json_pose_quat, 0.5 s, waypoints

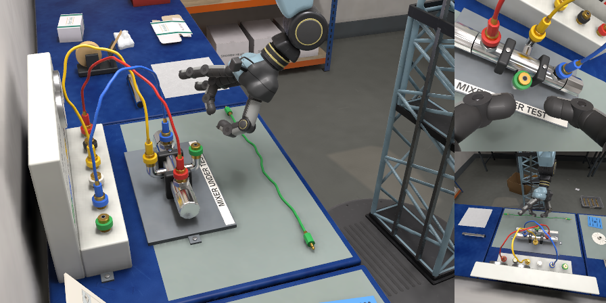R 610 5 950, 66 -17 -73, 12 -93 33, 28, tips 0 -27 158, 30 124 157, 0 24 160, -30 116 164. Base. Camera 998 957 1574, -33 -75 -57, -91 40 0
{"arm": {"position": [0.610, 0.005, 0.950], "rotation": [0.137, 0.923, 0.118, 0.339], "gripper": 0.028, "thumb": [0.000, -0.027, 0.158], "index": [0.030, 0.124, 0.157], "middle": [0.000, 0.024, 0.160], "ring": [-0.030, 0.116, 0.164]}, "base": [0.000, 0.000, 0.000]}

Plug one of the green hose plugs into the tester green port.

{"arm": {"position": [0.548, -0.094, 0.925], "rotation": [0.047, 0.925, 0.333, 0.179], "ring": [-0.030, 0.124, 0.157]}}
